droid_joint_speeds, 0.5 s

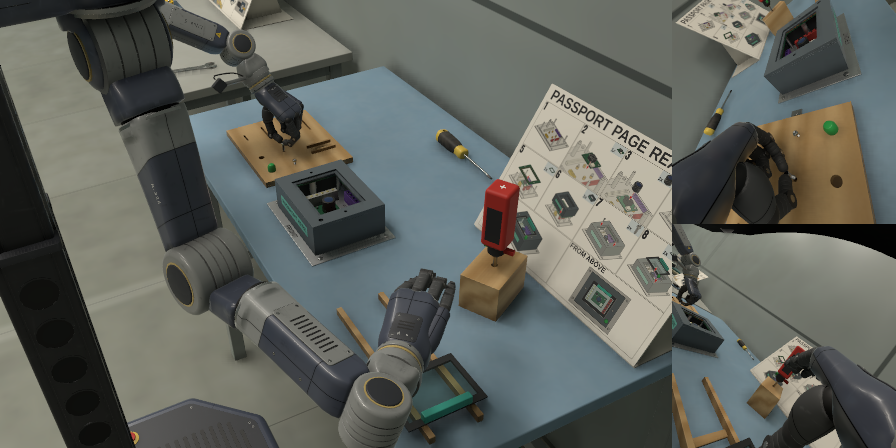R joints 80 32 -9 49 78 -115 -105, 342 -468 152, 47 47 -74, 53 52 67, 96, tips 15 -12 123, 21 106 124, 4 106 125, -13 107 122, -28 104 102. L joints 71 61 -116 72 -71 38 104, 448 280 31, 3 1 -100, -49 87 -1, 0, tips 18 -36 106, 20 -54 108, 6 -43 66, -10 -41 58, -21 -40 53. Torso joints 754. Base. Camera -27 -1079 845, 32 74 -59, 90 -43 -6

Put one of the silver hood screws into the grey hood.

[0.00, 0.00, 0.00, 0.00, 0.00, 0.00, 0.00, 0.00, 0.000, 0.000, 0.000, 0.000, 0.000, 0.000, 0.000, 0.000, 0.000, 0.000, 0.000, 0.000, 0.000, 0.000, 0.000, -0.31, 0.21, 0.00, 0.39, -0.15, 0.03, 0.35, 1.00, 0.000, 0.000, 0.000, 0.000, 0.000, 0.000, 0.000, -0.002, -0.004, 0.000, -0.002, -0.002, -0.001, -0.002, -0.002, 0.001, 0.000, 0.000, 0.000]
